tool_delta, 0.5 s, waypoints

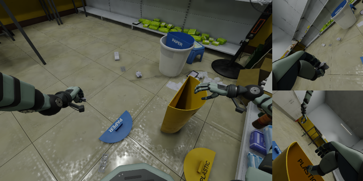R 336 478 397, -52 82 23, -75 -57 33, 44, tips 13 11 104, 18 67 105, 3 67 105, -11 68 102. L -276 465 362, -1 97 25, 3 25 -97, 8, tips 13 -29 104, 17 -50 105, 3 -48 106, -11 -45 103. Base. Head -6 48. Camera 946, 0 74 67, 100 0 0

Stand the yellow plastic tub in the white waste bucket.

R471469466501494508501t500500500i500500500m500500500r500500500 L500500500500500500499t500499500i500500500m500501499r500500500 B500500500 E499500
